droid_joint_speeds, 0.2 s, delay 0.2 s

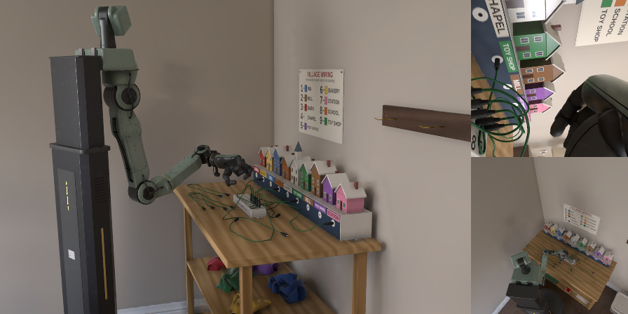R joints 5 5 112 -78 -90 16, 456 -282 139, -44 -71 -55, 57 -70 43, 17, tips 22 31 129, 23 82 130, 8 52 89, -13 48 80. Torso joints 594. Base. Camera -1096 -1793 613, 70 69 -17, 70 -71 -2

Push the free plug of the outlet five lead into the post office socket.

[0.46, 0.14, -0.03, 0.08, -0.21, 0.87, 0.85, 0.000, 0.000, 0.000, 0.000, 0.000, 0.000, 0.000, 0.000, 0.000, 0.000, 0.000, 0.000, 0.000, 0.000, 0.000, 0.00]
